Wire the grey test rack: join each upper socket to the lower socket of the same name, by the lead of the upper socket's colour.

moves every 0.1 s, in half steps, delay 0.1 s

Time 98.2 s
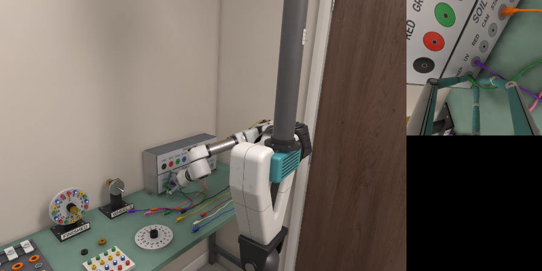C518 R459669559445561558542580456023t500478700i513511700m488510700e576589546

Rm501497500
hold
hold
R511488490m500499500
R525478483
R550466481500504500500
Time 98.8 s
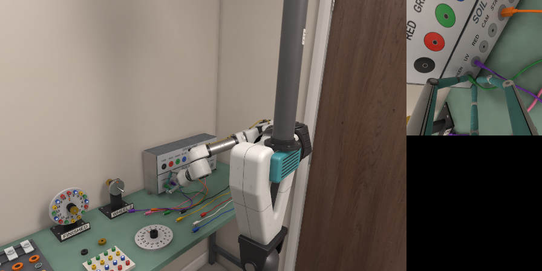C518 R460668559445561558542580456019t500478700i511507700m489507700e576589546

R573460485500512500500
R588460496500526500500e551478499
R597466509499540497500
R602472523499554497500
R608480534497566497500
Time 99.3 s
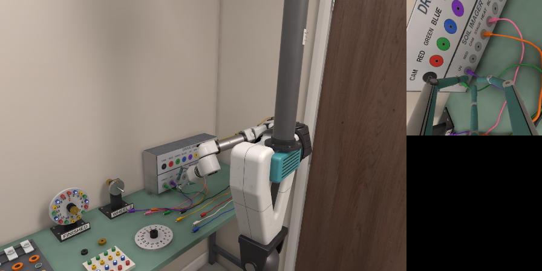C518 R476662558454561564535579450019t500478700i511507700m489506700e585586546

R610486544497574497500
R610490553499578497500
R605492559499578497500e493504501
R605496564498578499500e491498500
R603498567498578499500e496500500
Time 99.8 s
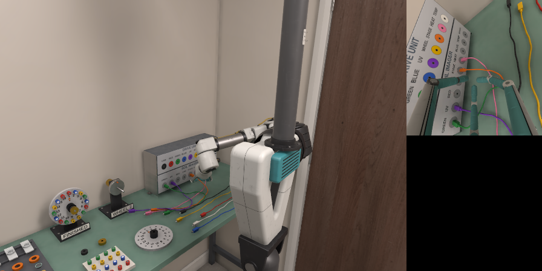C518 R502660571495563577504577437019t500478700i511507700m489506700e585586546

R602500571498578499500
R603502574496578498500
R602504575496580500500
R604508576497578501500e497496501
R603508578497578501500e497488503
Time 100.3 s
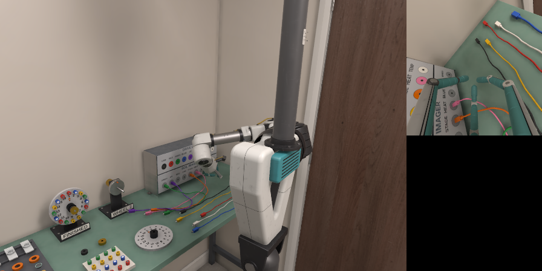C518 R523661584532565569473576441019t500478700i511507700m489506700e584587546

R600510579499576502500e492490503
R599512576499574502500
R598516574499564502500
R594520568499550502500
R585526559500534500500
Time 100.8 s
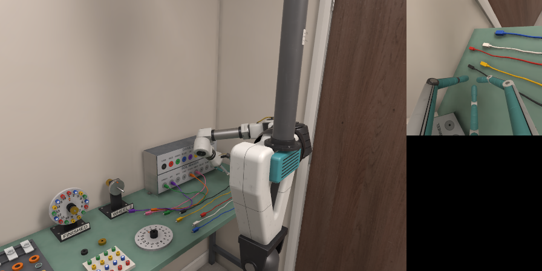C518 R545664599560566544447575460019t500478700i511507700m489506700e583586546

R573530547
R551530532
R533526519502502501500
R516518508
hold
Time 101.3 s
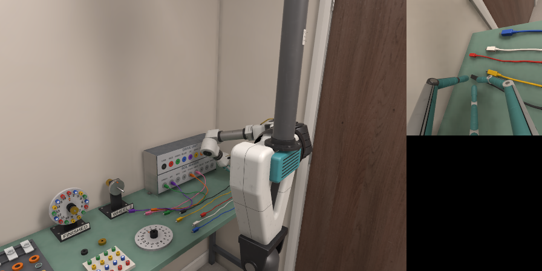C518 R557671606565566537443575466019t500478700i511507700m489506700e586588545

hold
hold
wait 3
R509510500
R519522502
R524532505
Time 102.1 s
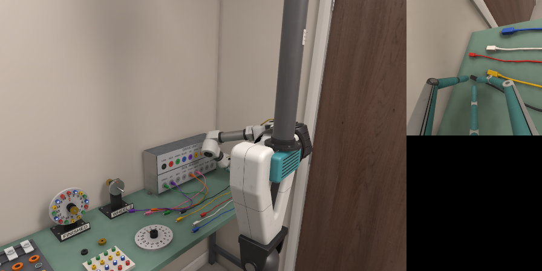C518 R558672607565567537443575466019t500478700i511507700m489506700e586588545

R522534506
R517528506499500502500
R513518506
hold
Ri502505500
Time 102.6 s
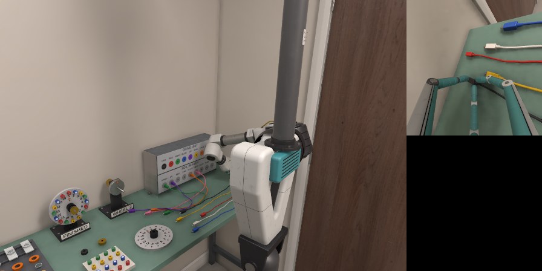C518 R561678608564567537442574466018t500478700i510504699m489506700e587590545

Ri504509501
Ri504508501m500502500
Ri505508502m499504501
Ri505508503m499505501
Ri494500501m510498499
Ri493499502m511498499
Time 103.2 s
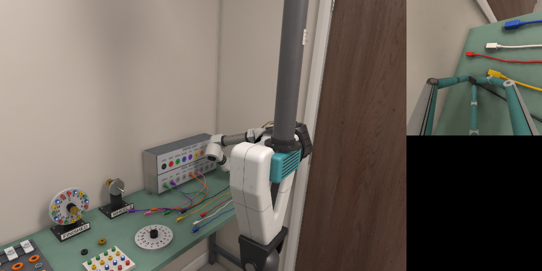C518 R562678609564567537442574466018t500478700i511507699m489506699e587590545

Ri493499501m511497498
Ri490498499m512495496
Ri485497496m514494494
Ri483497494m514494494
Ri482499494m515495494
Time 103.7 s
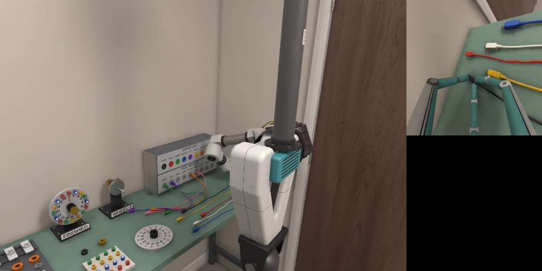C518 R562679609564567537442574466012t500478700i509503701m494503700e587590545

Ri482502494m516497494
Ri482502494m517498494
Rm518500494
hold
hold
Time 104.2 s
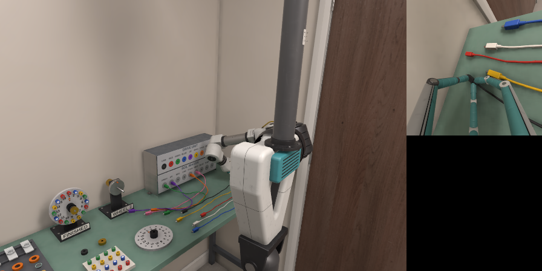C518 R562679609564567537442574466012t500478700i507502700m493502699e588590545

R497482497m507499497
R491464491m510498495
R478444481502494501500m515497493
R463434470502486501500i484499494m521496491
R451436458500472500500i484500494m525496490
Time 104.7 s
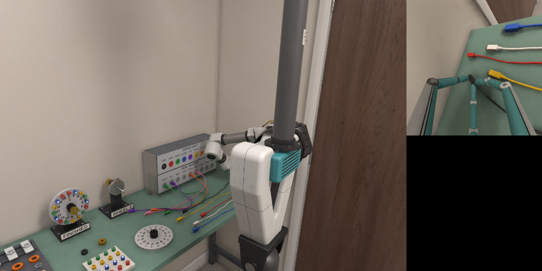C518 R561675608564567537442574466013t500478700i505506700m490503699e588589545

R444446450500460500500m526498490
R442456445498448499500
R440466444500440500500m486506507
R439474441500436500500m476507510
R446480449500444500500m474504509
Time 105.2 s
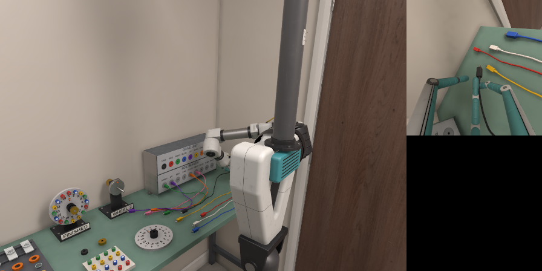C518 R549665600551567553454574451017t500478700i495510697m511498691e595584544

R466488464m484507506
R484492482498482499500m501504501
R494496493m509502498
Rm511500497
Rm509500498
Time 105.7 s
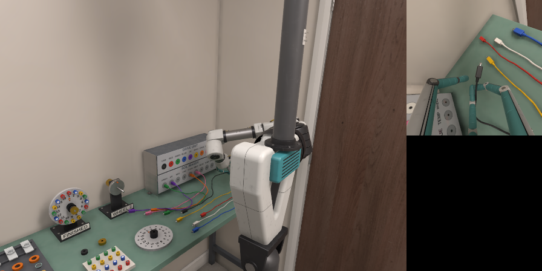C518 R541663595536568564468574441018t500478700i491508695m488501700e599583544

Rm508501498
Ri519498504m497507501
hold
Rm495507501
hold
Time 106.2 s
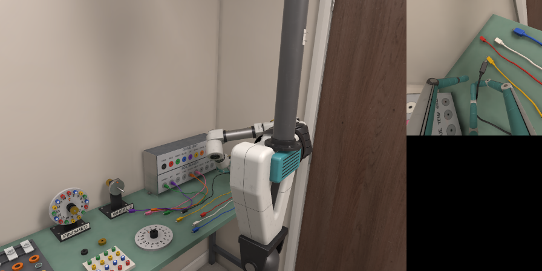C518 R541663595536568564468574440015t500478700i506507699m491504699e599583543

hold
hold
hold
hold
hold
hold
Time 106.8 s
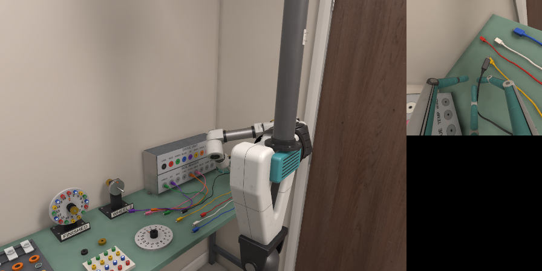C518 R541663595536568564468574440019t500478700i511507700m489506699e599583543

R507498510499500502500
R511500525495500502500
R516502536485500509500
R518504543474500514500
R522504552464500521500
R524506557457500526500
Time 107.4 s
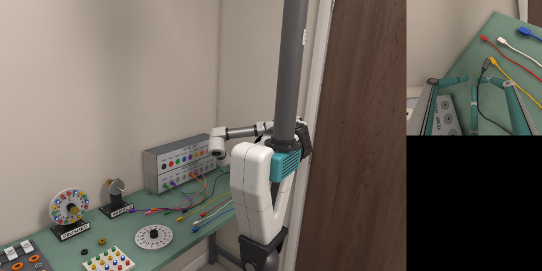C518 R543664600533575557464566434019t500478700i511507700m489506699e604581542

R523510555459500527500
R518512548465500524500
R513518534477500516500
R507520523
R504516511
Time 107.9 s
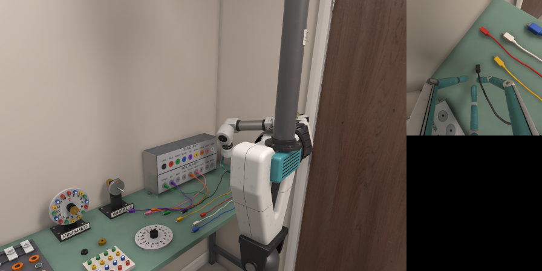C518 R546669609521591537456542421019t500478700i511507700m489506699e607579541

hold
R501500498499500502500
R502498496
hold
hold
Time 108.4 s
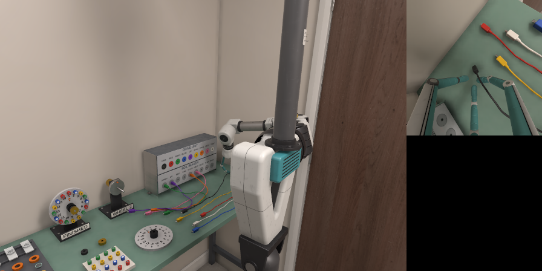C518 R547671610520591536455541420019t500478700i511507700m489506699e607580541

hold
Rt500483500i514507500m486508500
Rt500482501i520511504m480512504
Rt500482500i523513504m477513504
Rt500485499i523513502m477513502
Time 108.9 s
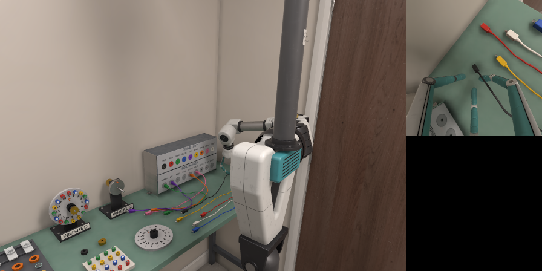C518 R547671610520591535455540420053t500462700i526515702m474515702e607580541

Rt500489499i523514500m477513500
Ri523514499m477514499
Ri523514497m477514497
Ri521512496m479512496
Rm486508497
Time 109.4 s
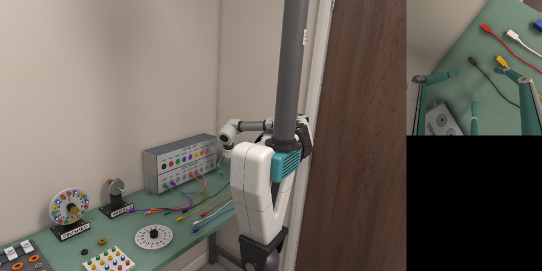C518 R547671610520591535455540420110t500449699i558534702m442534702e607580541

Rm493504499
Ri502501500
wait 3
R499482497
R499466497
R499450497
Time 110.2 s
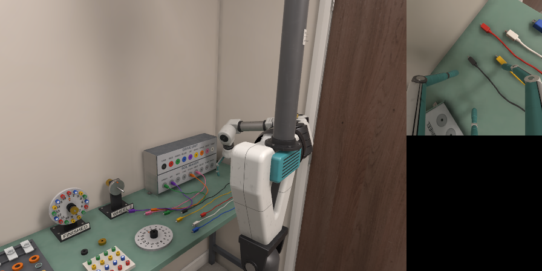C518 R547670610520591535455540420132t500449699i572542700m428542699e608580541

R502444496
R502446496
R502456496
R501470498
hold
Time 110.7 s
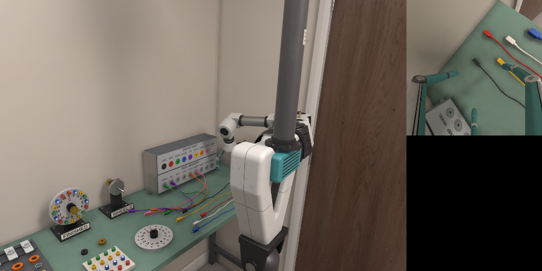C518 R547661610519591536455540420132t500449699i572542700m428542699e609577540

hold
hold
R500496496
hold
Rt500513500i491495500m509494500
Rt500518501i477487504m523486504
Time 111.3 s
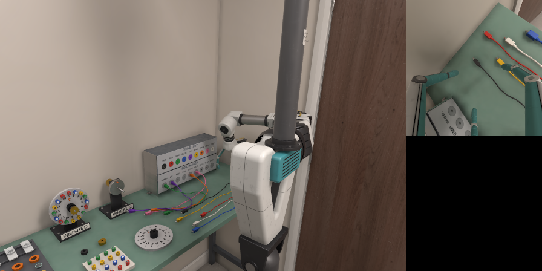C518 R547659610520591535455540420131t500449699i572542700m428542699e609577540

Rt500517500i477486503m523486503
Rt500516500i477486501m523487501
Rt500512499i477486499m523487499
Ri477487498m522488498
R499496497t500503500i481489499m519489499
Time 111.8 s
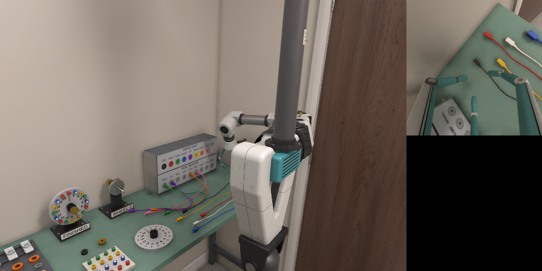C518 R547659610520591535455540420058t500476699i536521702m464521702e609577540

Ri483490499m517490499
Ri485492499m515491499
hold
Ri495497499
hold
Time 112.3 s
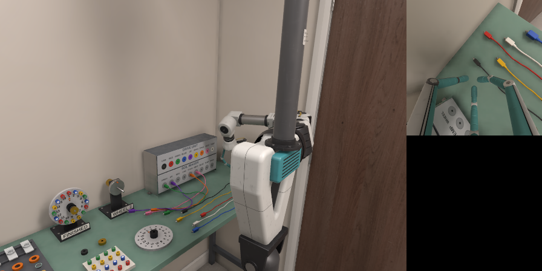C518 R547659610520591535455540420021t500478699i512507700m488507700e609577540

hold
R512494497503502497500
R524492496507504494500
R535496492516512490500
R535508490525520485500
R528532491535528476500
R518552490539532472500
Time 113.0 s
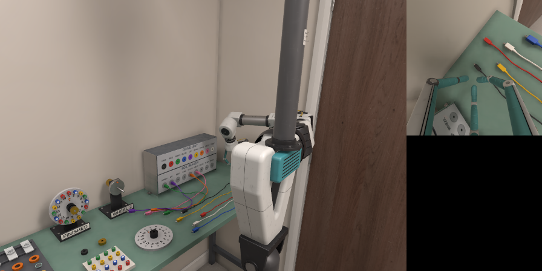C518 R552659610526588540453548426020t500478699i511506700m488507700e611577540

R506560492538530469500e423538524
R501554494534526474500
R498544495524518480500
R500536496515512487500
hold
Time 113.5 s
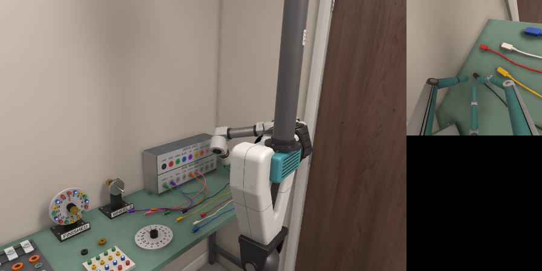C518 R555669610549570552452571449020t500478699i511506700m488507700e598583544

R502512496
R501502498
hold
hold
hold
hold
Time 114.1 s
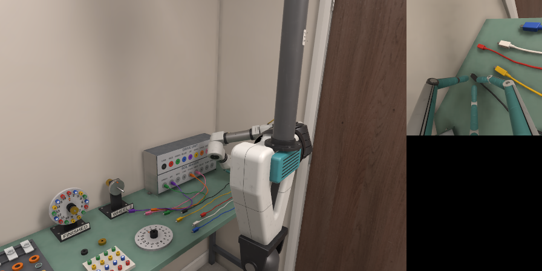C518 R556672610552567553453574452020t500478699i511506700m488507700e595586544

R505508504502500501500
R508520510502502501500
R512530512
R513532510
R511526509
R512516508
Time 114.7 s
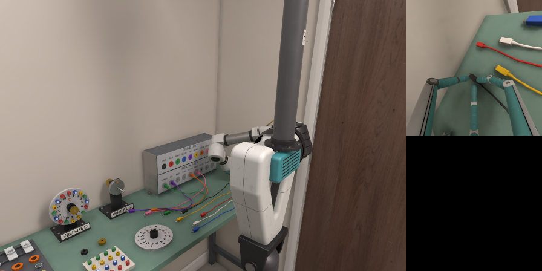C518 R557676612553567552452574453020t500478699i511506700m488507700e594587544

hold
hold
R503500499i500502500m500502500
Ri501503501m500503500
Ri501504501m500504500
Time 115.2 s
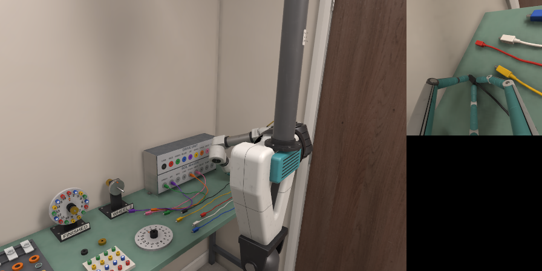C518 R558678613553567553452574453018t500478699i511505699m489505699e594588544

Ri501505502m500506501
Ri502506502
Ri490499499m510499499
Rm510499500
Ri489498499m509498500
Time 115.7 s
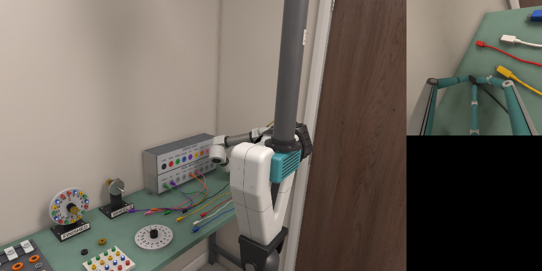C518 R558678613553567553452574453015t500478699i509505700m492506699e594588544

Ri488497497m510497498
Ri485496495m513495496
Ri484496494m515494494
hold
hold
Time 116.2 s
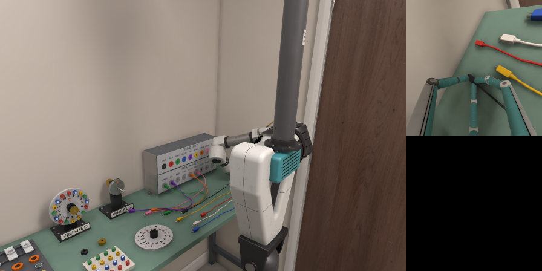C518 R558679613553567553452574453012t500478699i507502700m493502700e594588544

hold
hold
R498480495i492499496m509499496
R493462490i488498494m512499494
R479442479500494500500i486499493m514500493
R465432466500486500500i482498492m518499492
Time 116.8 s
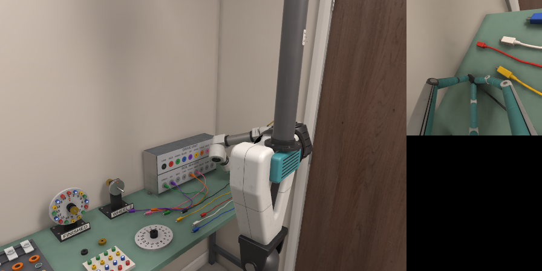C518 R557675613552567553453574453012t500478699i507502698m493502698e595587544

R451436453500472500500i478497491m522499491
R446446445500460500500i476498491m524498491
R441458438500448500500
R440466435500440500500
R437474431500436500500
